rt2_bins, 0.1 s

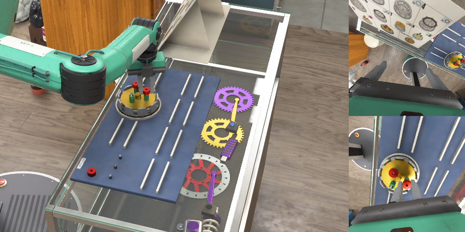R 557 -96 81, 0 0 -100, 99 17 0, 22. L 560 290 305, 0 0 -100, 0 -100 0, 110. Base. Camera 625 -1501 1170, 1 76 -65, 100 0 2

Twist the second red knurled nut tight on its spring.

0 128 128 128 129 130 113 178 128 128 128 128 128 128 0 128 128 128
